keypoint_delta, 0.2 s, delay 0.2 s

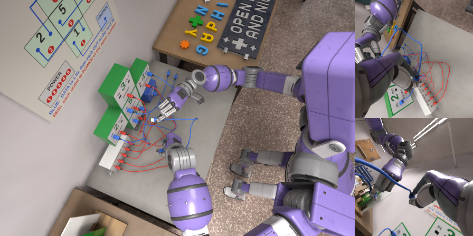R -72 730 277, -76 34 -55, -1 -86 -52, 0, tips 14 36 124, 16 59 126, 7 45 63, -10 43 56. L -58 807 173, -56 82 -10, -30 -31 -90, 2, tips 14 -35 125, 16 -59 126, 6 -45 63, -10 -44 55. Base. Camera 1094, -1 93 36, 100 1 0

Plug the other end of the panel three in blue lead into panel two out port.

R480513521466434521466437537t504523491i504477491m500500500r500500500 L472451512496499579507495563t503477491i504522491m500500500r500500500 B500500500
